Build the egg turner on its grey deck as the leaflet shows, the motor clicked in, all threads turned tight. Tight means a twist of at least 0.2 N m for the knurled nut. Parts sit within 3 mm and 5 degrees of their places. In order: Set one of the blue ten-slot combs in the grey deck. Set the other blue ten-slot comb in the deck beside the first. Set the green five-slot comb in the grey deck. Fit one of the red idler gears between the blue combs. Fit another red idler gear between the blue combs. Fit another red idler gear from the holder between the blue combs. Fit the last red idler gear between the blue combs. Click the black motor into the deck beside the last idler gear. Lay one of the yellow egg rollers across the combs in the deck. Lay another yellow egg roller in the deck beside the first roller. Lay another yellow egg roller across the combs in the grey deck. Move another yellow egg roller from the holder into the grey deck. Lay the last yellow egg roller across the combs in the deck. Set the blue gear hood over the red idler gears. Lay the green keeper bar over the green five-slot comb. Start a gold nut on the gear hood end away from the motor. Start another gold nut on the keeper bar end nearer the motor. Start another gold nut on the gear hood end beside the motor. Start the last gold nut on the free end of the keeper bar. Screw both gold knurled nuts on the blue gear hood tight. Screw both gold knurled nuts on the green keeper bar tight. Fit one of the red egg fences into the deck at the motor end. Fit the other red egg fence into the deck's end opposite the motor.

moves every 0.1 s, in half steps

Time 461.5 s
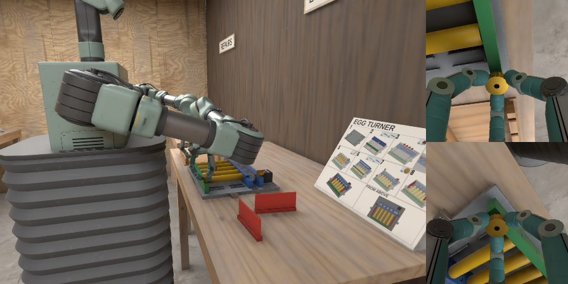C512 R494583475500600500449500586020t500482646i516509646m484509646e520540412 L475583550501600500412501453020t500518646i516490646m485491645e414512583

R500498498500572500500t500515493i481491489m521489488 L502496498500572500500
Rt500510496i486494493m516492492
Rt500512495i484493492m518491491
Ri483492491m518490490
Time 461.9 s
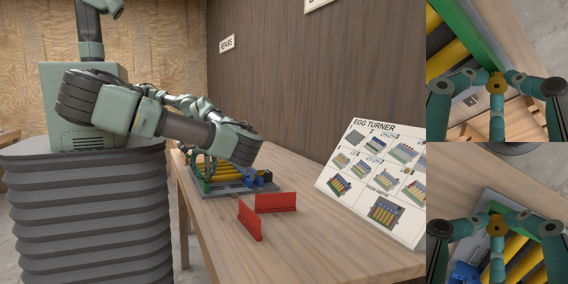C512 R494583475500600500479500598021t500482647i516509646m484510647e519541412 L475583551500600500402500482020t500518646i516490646m485491645e414511583

Rt500511495i485494492m516491491
Rt500507497i490496495m510494495 Lt500489495i489510493m512507494
Rt500502499i497499499m503499499 L499496496500496500500t500497499i497502499m503502499
R500498498500496500500t500499500i501500500m499501500e504490499 L499496496500494500500t500501500i501499500m499499500
R498498498500488500500t500498500i502501500m498501500e506482501 L499498496500488500500t500502500i502499500m498499500
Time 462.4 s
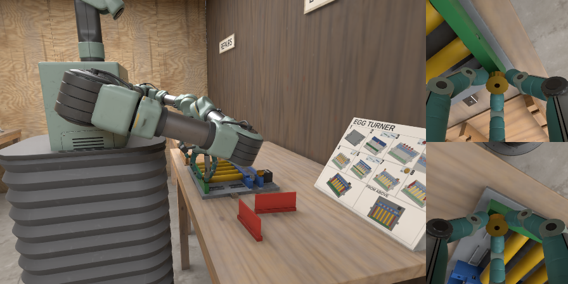C512 R494583475500600500478500597024t500480647i518510647m483510647e519541412 L475583550500600500402500481024t500520647i517490646m483491646e414511583

R500498498500470500500t500497500i503502500m497502500e512468498 L499498496500470500500t500503500i503498500m497498500
R498498498500430500500t500495500i504503500m496503500e518450497 L500498498500428500500t500503500i503498500
R500498498500394500500i503502500m496502500 L498498498502386500500i502499500
R497498496500366500500 L498498498502356500500t500502500m498499500
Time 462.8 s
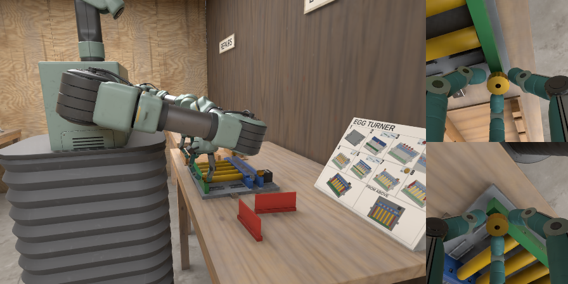C512 R494583475500600500442500581033t500475647i521512647m479513647e522534412 L475583550500600500418500443030t500524647i520488646m481489646e414511583

R497498496500356500500 L498498498502346500500i501500500m498499500e502500502
R497498496500352502500 L500498498500342500500
R498498498500352502500 L500498498500342498500i501499501
R500498498500352502500 L500498498500340500500m499499501
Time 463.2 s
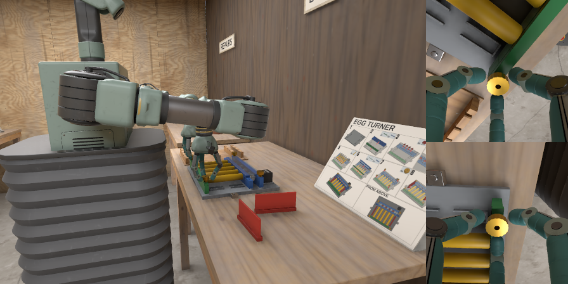C512 R494583475500600500401500513034t500475647i522512647m478513647e524525412 L475583550500600500491500400032t500525647i521488646m479488646e414512583

R500498498500352500500 L498498498500340500500
R498500498500350500500 L498498498500340500500
R498500498500350500500 L497498496502340500500
R498498498500350500500 L498498498502340500500
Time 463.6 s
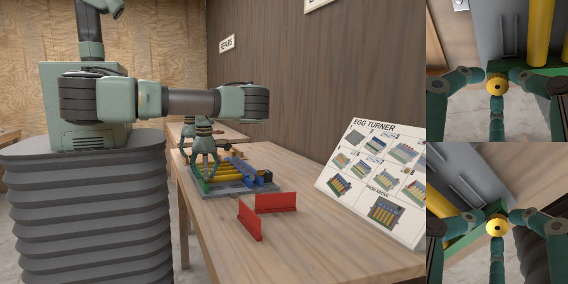C512 R494583475500600499424500435034t500475647i522512647m478513647e525515413 L475583550499600500572501430033t500525647i521487647m478487647e414513583

R499498496500352500500 L499498496500340500500
R499498496500352502500 L500498498500342500500
R499498496500352502500 L500498498500342500500e504502499
R500498498500350502500 L498498498500342500500
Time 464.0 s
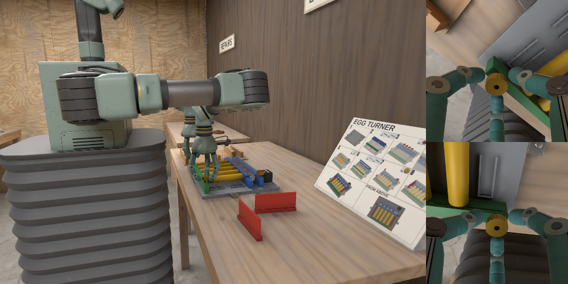C512 R494583475500600499496499400034t500475647i522512647m478513647e525507415 L475583551499600500599501511033t500525647i521487647m478487647e414514583

R500498498502350500500 L497498496500340500500
R498498498502350500500e495464507 L497498496500340500500
R497498496500350500500 L497498496500340500500
R497498496500350500500e495478507 L500498498500340500500
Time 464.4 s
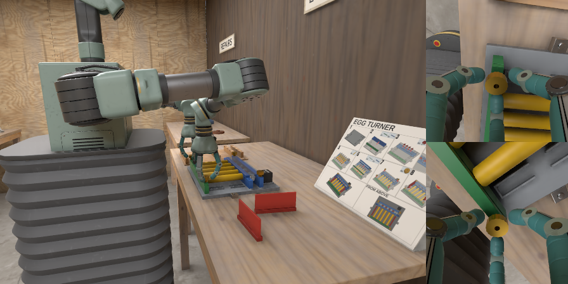C512 R494583475500600500572500430034t500475647i522512647m478513647e524501416 L475583550500600499554501584033t500525647i521487647m479487647e414515583

R500498498500352500500 L500498498500340500500
R498498498500352500500 L500498498500340500500
R500498498500350500500 L500498498500342500500
R500498498500350500500 L498498498500342500500e498500500
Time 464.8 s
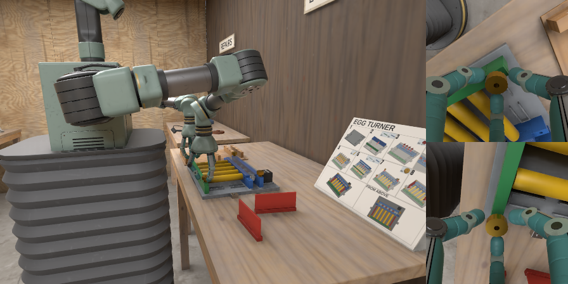C512 R494583475500600500600500506034t500475647i522512647m478513647e523496418 L475583550500600499469501595033t500525647i521487647m479487647e413516583

R500498498500350500500 L498498498500342500500
R499498496500352500500 L498498498500340500500
R497500496500364500500 L500498498500354500500
R498500498500406500500 L499498496500398500500
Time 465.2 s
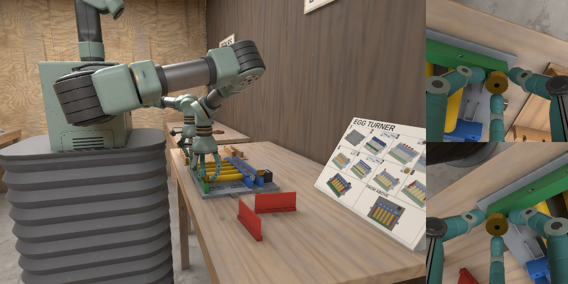C512 R494583475500600500565500576034t500475647i522512647m478513647e521491419 L475583550501600500408501539033t500525647i521487647m479487647e413516583

hold
R500498498500482500500 L497498496
hold
hold
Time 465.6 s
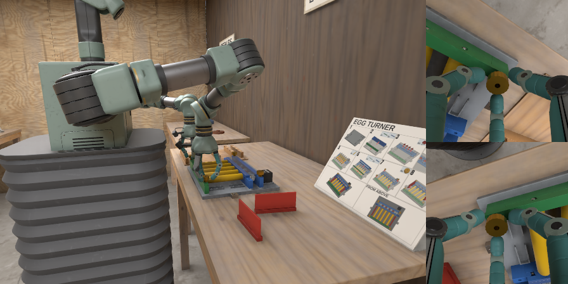C512 R494583475500600500554500584034t500475647i522512647m478513647e521490420 L475583550501600500403501525033t500525647i521487647m479487647e413517583

hold
R498498498500502500500t500502500i498499500m502499500 Lt500497500i498501500m502502500
R500498498500504500500t500506500i495498500m505497500 L500498498500502500500t500494500i495503500m505503500
R500498498500506500500 L500498498500506500500
R500500498500508500500t500506500i495498500m505497500 L500498498500510500500t500494500i495503500m505503500
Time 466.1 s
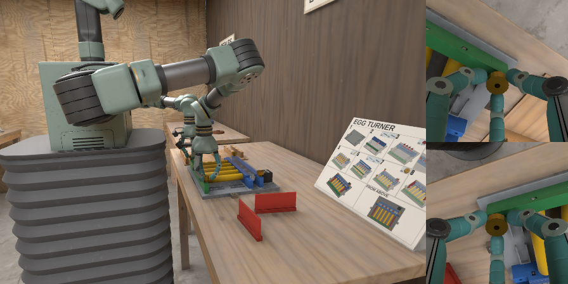C512 R494582475500600500555500583026t500479647i518511647m481511647e521490420 L475583550501600500404501526025t500521647i518489647m482490647e413517583

R497500496500516500500t500501500i496497500m505497500 L500498498500516500500t500500499i495503500m505503500
R498500498500528500500i500499500m505497500 L500498498500528500500t500500499i499501499m506503499
R498498498500566500500t500507497i493496496m507495496 L500498498500566500500t500492497i492505496m508504496
R498500498500606500500t500514494i485492492m514491491e509528492 L498498498500608500500t500484494i485509491m515508491
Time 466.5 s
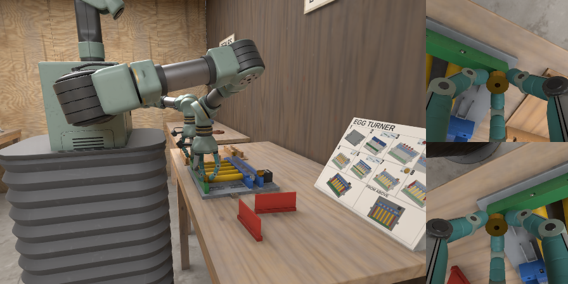C512 R494583475500600500567500574023t500480647i517509647m484510648e521490420 L475583550501600499409501541022t500521647i517490647m484492648e413517583

R497500496500638500500t500515493i483492491m515490490 L498498498500638500500i485510491
R497498496502652500500t500513494i485493492m513491492 L498498498500652500500t500486494
R500498498502658500500i485492492m514490491 L500498498500656500500i486511492
R500498498500658500500t500514493i483491490m516488490 L500498498500658500500t500486493i484512490m516509490
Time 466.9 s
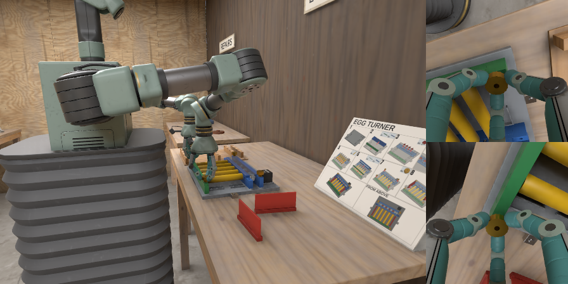C512 R494583475500600500600500504021t500482646i516509646m485510646e523496418 L475583550500600499465501594020t500518647i516489647m485491647e413516583

R500498498500658500500t500515493i481490489m518487489 L500498498500658498500t500484493i482513489m518510489
R498498498500658500500t500516492i480490488m519487488 L500498498500658498500t500483491i480515487m520511487
R498498498500658498500 L498498498500658498500t500483492
R498498498500658500500e506548489 L498498498502660500500e508490501
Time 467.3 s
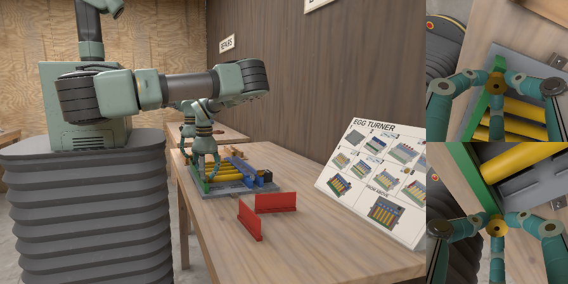C512 R494583475500600500567500426020t500482646i516509646m485510646e524502416 L475583550499600499550501587020t500518646i516489647m485491646e413516583

R498498498500658500500 L498498498502660500500t500484492
R500498498500658500500 L500496498500658500500
R500496498500658500500 L500496498500658500500
R498498498500660500500 L500498500500658500500
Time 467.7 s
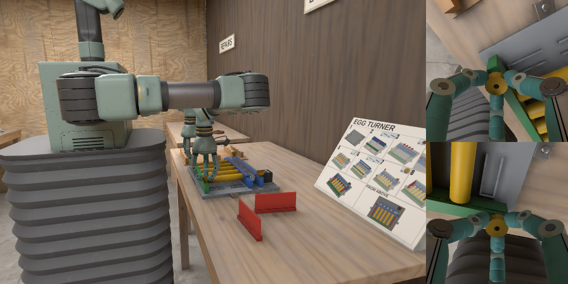C512 R494583475500600500485500401020t500482646i515509646m485510646e525510414 L475583550499600500599501517020t500518646i516489647m485491646e414514583

R498498498500660500500 L500498500500658498500
R498498498500658500500e497556494 L500498500500658500500
R500498498500658500500 L500496500500658500500
R498498498500658500500 L500496500500658500500
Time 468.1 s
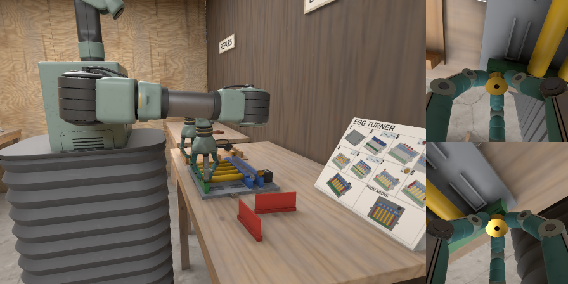C512 R494583475500600500414500449020t500482646i516509646m485510646e525519412 L475583550499600500576501435020t500518646i515490646m484491646e414514583

R498498498500658500500 L500498500500658498500
R498498498500658500500 L500498500500658498500e502490500
R500498498498658500500 L500496498500660498500
R500498498500658500500e486562499 L500496498500660500500
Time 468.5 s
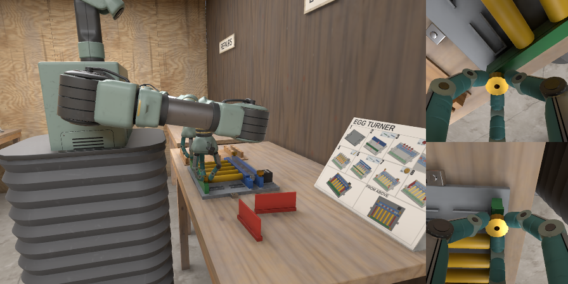C512 R494583475500600500406500534020t500482646i516509646m485510646e524527411 L475583550500600501498501400020t500518647i515490646m484492646e414512583

R500498498500658500500 L500498498500660500500
R498498498500658500500 L502498498500658500500i482516488m521510488
R500496498500658500500i480490489m518486488 L502498498500658500500
R500496498500650500500 L500496498500650500500
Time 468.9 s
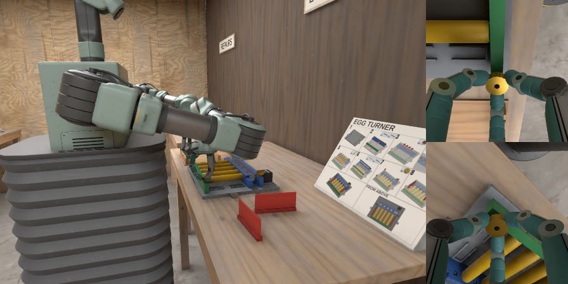C512 R494583475500600500466500594020t500482646i516509646m485510646e521537412 L475583550500600500421500438020t500518647i516490646m485491646e414512583

R500498498500608500500 L500496498500610500500
R500498498500562500500
L499496496500524500500
hold
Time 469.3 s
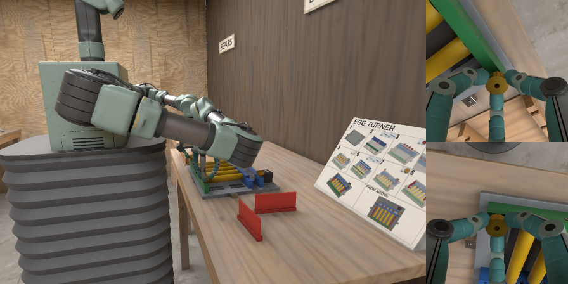C512 R494583475500600500513500599020t500482646i515509646m484509646e519542412 L475583551500600500402500481020t500518647i516491647m485491646e414511583

hold
hold
R500496498500498500500t500508497i490495495m510493495 Lt500491497i490507495m510506495
R500496498500496500500t500501500i499500500m501500500 L499498496500496498500t500499500i499500500m501500500
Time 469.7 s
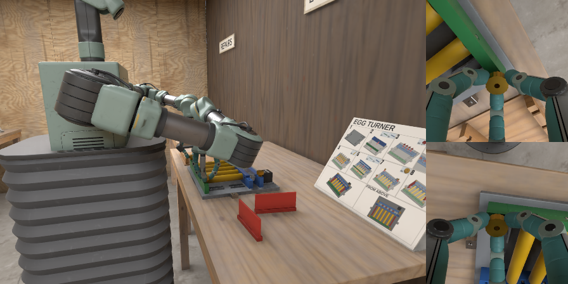C512 R494583475500600500513500599021t500481647i516509646m484509646e519541412 L475583550500600500402500482021t500519647i516491647m485491647e414511583

R500498498500490500500t500499500i501501500m499501500 L499498496500490500500t500501500i501499500m499499500
R498498498500476500500t500498500i502501500m498501500 L500498498500476500500t500502500i503499500m498498500
R498498498502438500500t500497499i503502499m497502499 L500498498500436500500t500503499i503499499m497498499
R499498496500400500500t500496499i504502499m496502499e518454497 L500498498502394500500t500505499i504498499m496497499e502498500
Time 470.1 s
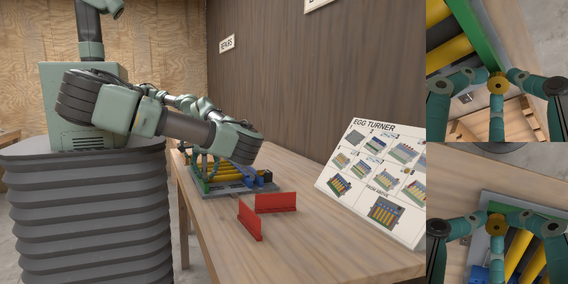C512 R494583475500600500494500600027t500478647i518511646m482511646e520540412 L475583550501600500407500463027t500523647i519489646m482489646e414512583

R499498496500370500500t500496499i504502500m496502500 L498498498502362500500t500505499i503498500m496498500
R499498496500356500500 L498498498502348500500t500503499
R498500498500352500500 L498498498500342500500t500501500
R498500498500350500500 L497498496500340500500t500499500
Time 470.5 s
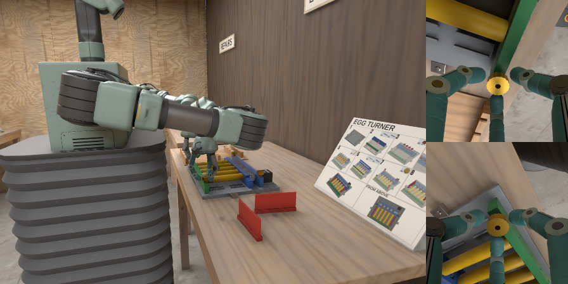C512 R494583475500600500425500566034t500475646i521513646m479512646e523531412 L475583550500600501465501406034t500526646i521488647m479487647e414512583

R498498498500350500500 L500498498500340500500
R498498498500350500500 L500498498500340500500
R497498496500352502500 L500498498500340500500
R497498496500352502500 L497498496500340500500
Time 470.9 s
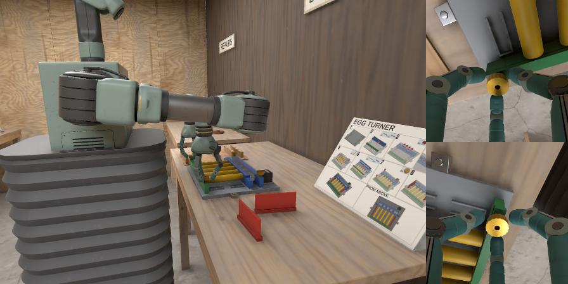C512 R494583475500600500401500489034t500475646i521513646m479512646e524521413 L475583550499600500551501414033t500525646i521488647m479487647e414513583

R499498496500352502500 L497498496502340500500e502498502
R500498498500350500500 L498498498502342500500
R500498498502350500500 L500498498502342500500
R500498498502350500500 L500498498500342500500
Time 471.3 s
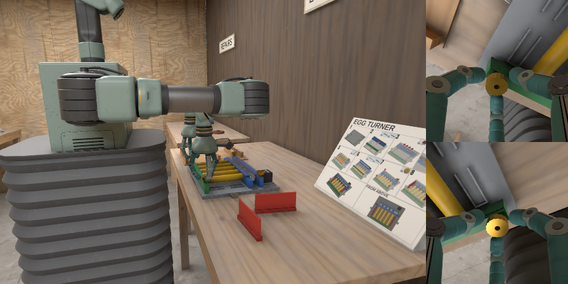C512 R494583475500600500442500419034t500475646i522513646m478512646e525513414 L475583550499600500599501485033t500525646i521488647m479487647e414513583

R499498496500350500500 L498498498500340500500
R498498498500350500500 L498498498500340500500
R498498498500350500500 L498498498500340500500
R498498498500350500500 L498498498500340500500
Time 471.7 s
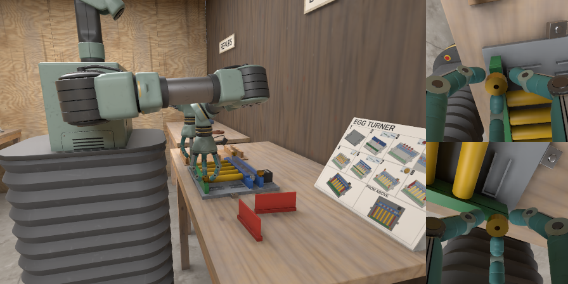C512 R494583475500600500521500402034t500475646i522513646m478512646e524505415 L475583550499600499574501567033t500525646i521488647m479487647e414515583

R500498498500350500500 L499498496500340500500
R499498496500350500500e497476505 L499498496500340500500
R499498496500350502500 L499498496500342500500
R497498496500350502500 L498498498500342500500
